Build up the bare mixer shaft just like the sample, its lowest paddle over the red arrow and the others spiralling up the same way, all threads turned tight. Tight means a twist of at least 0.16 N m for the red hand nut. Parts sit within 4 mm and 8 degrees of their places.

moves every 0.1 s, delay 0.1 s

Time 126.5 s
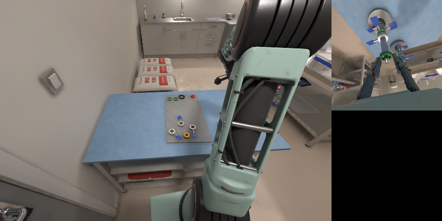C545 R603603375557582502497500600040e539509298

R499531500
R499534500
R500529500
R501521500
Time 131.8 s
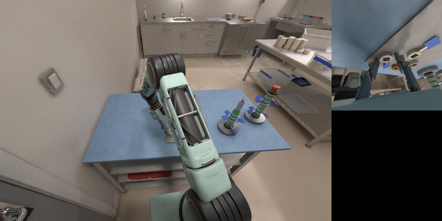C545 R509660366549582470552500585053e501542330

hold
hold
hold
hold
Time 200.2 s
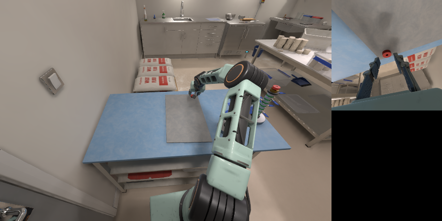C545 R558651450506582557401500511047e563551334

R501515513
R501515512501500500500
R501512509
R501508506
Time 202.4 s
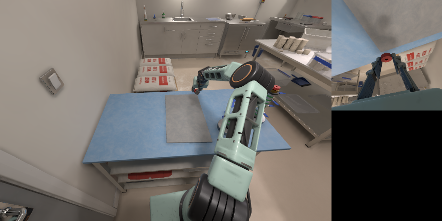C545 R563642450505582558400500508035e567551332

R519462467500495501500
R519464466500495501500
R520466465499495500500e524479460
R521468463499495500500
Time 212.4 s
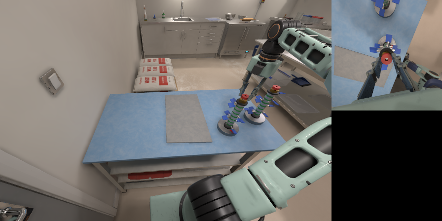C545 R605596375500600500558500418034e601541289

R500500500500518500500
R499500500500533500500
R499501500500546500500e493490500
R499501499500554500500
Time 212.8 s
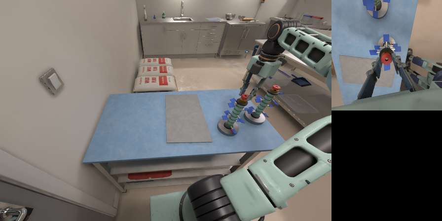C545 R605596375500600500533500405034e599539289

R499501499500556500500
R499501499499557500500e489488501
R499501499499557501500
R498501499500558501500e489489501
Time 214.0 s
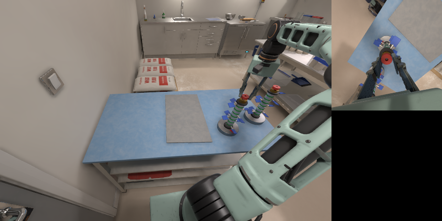C545 R605596375500600500418500557034e584524290

R497500500500519501500
R497500500499519501500e498499502
R497500500499522500500
R497501500500535500500
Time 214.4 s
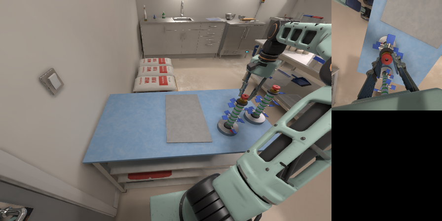C545 R605596375500600500438500579034e582523291

R497501501500546500500e491495503
R497501501500540500500
R498500501500526501500
R499500501500520501500
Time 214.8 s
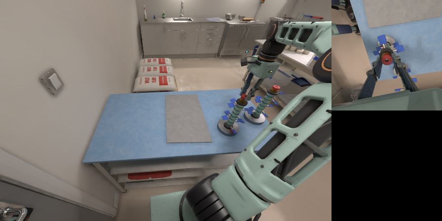C545 R604596375500600499485501599033e578521292

R499500501500519500500
R499501501500519500500
R499501501500522500500
R499501501500535500500e495498502
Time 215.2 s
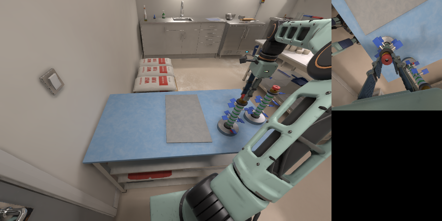C545 R604596375500600499518501598033e576520293

R499501501500549500500
R499501500500555500500
R500501500500557500500e490497504
R500501500500556500500
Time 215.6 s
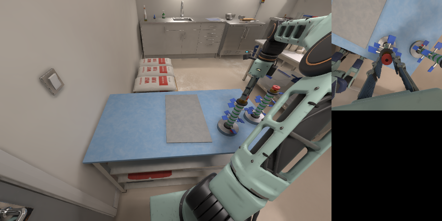C545 R604596376500600500570501571033e572518295

R499501500500553500500
R499501499500539500500
R499501499500524500500
R499501499499512500500e501500500
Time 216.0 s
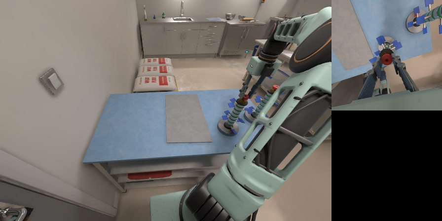C545 R605596376500600500600500499033e568517296

hold
hold
hold
R500500500500500500500
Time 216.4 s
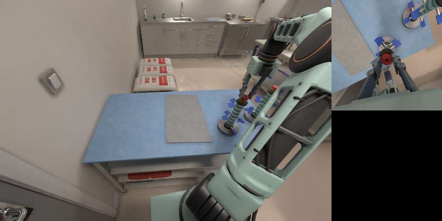C545 R605597376500600500598500482033e569517296

hold
hold
hold
R499500500500500500511
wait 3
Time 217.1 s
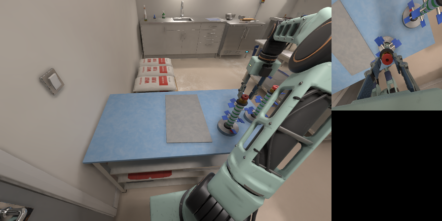C545 R605597376500600500598500482044e569517297

R501500500500496500500
R500500499500488500500
R499501499500478500500
R499500500500463500500
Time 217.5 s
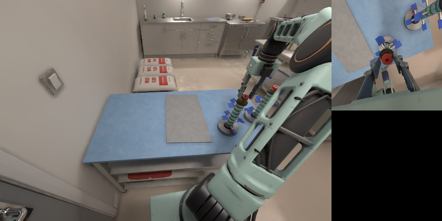C545 R605597376500600500600500495044e569517296

R500500500500451500500e510503496
R500500500500445500500
R500501499500443500500
R499500500500443500500e512505495
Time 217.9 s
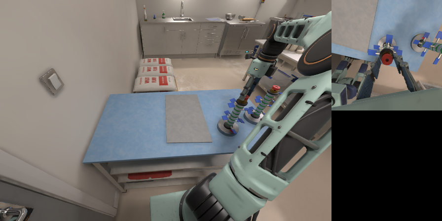C545 R604597376500600500577500564044e572518295

R499500500500442500500
R500500499500443500500
R499500499500443501500e512506496
R500500499499442500500
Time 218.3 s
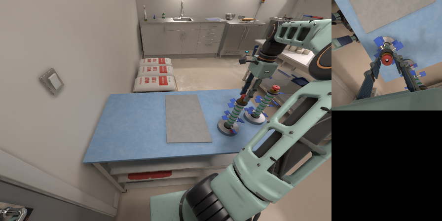C545 R604597375500600500499500600044e577520292

R501500499500442500500e514508496
R499500500500442500500
R500501499500443500500e514509496
R500500499500443500500
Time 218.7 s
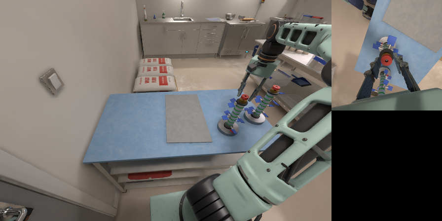C545 R604597375500600500423500563044e582523290

R501500499500442500500
R500500499500443500500e515511498
R500501500499442500500
R501501500500441500500
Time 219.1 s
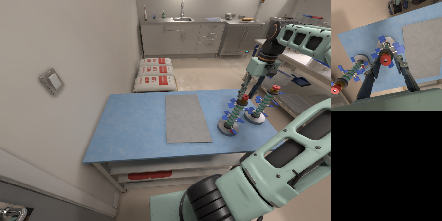C545 R604596375500600500400500492044e588527288

R500500500500443501500e514514498
R501500499500442500500
R502501500500442500500
R500500500500442500500e512514501
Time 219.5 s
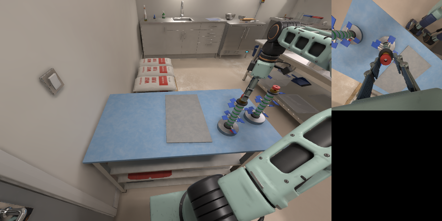C545 R605597374500600500453500412044e594533288

R500500500500444500500
R501500500500445500500e511514502
R500500501500452500500
R500501501500466500500
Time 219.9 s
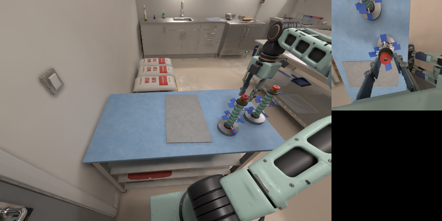C545 R605597374500600499535500406044e599539288

R500500500500480500500
R499500500500491500500
R500500500
hold
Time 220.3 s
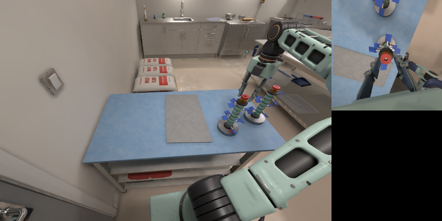C545 R605597375500600499558500419044e600541288

hold
R500500501
R500499503500500500483
hold
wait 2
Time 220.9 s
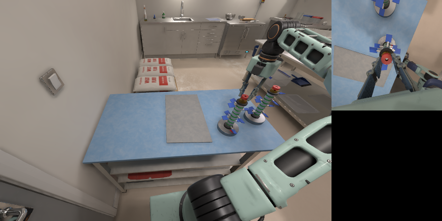C545 R605596375500600499558499418033e600541289

R500501500500501500500
R500501500501508500492
R500501500501518500500e499498498
R500501500500533500500
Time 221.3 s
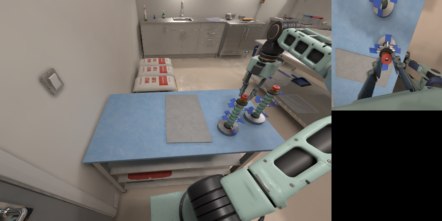C545 R605596375500600499551500414033e600540289

R500501500500547500500e494490498
R499501499500555500500
R499501499500557500500e490487498
R499501499500558500500
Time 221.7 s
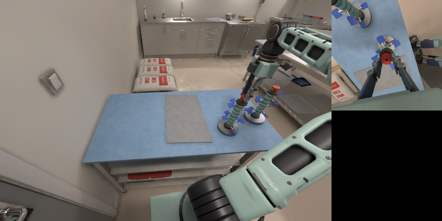C545 R605597375500600500492500400033e597537288

R499501499500558500500
R498501499500558500500e488487500
R498501499499558500500
R498501499499558500500e488489502
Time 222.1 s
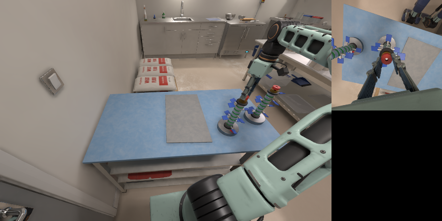C545 R605596375500600500413500451033e592531288

R498501499499558500500
R497501499499558500500
R497501499500558500500e487490503
R497501499500558501500
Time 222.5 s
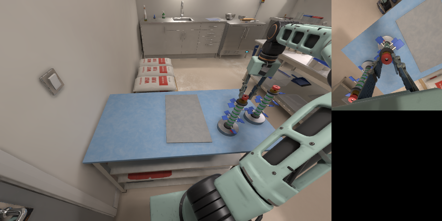C545 R605597375500600500407500536033e586525290

R497501500500558501500
R497501500499558501500e488493505
R497501500500558501500
R497501501500556500500
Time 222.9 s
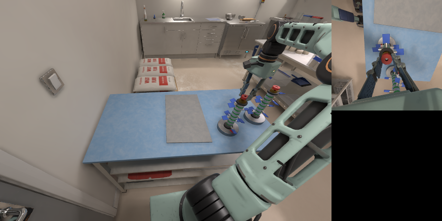C545 R605597375500600500470500595033e580522291

R497501501500556500500e489496505
R497501501500558500500
R498501501500557501500
R498501501500558500500e490495505
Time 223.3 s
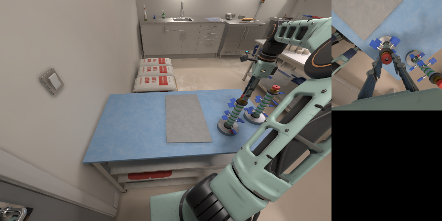C545 R605597375500600499544500590033e575519294

R498501502500557500500
R498501502501555500500
R499501502500552500500
R499501502500538500500e496499502
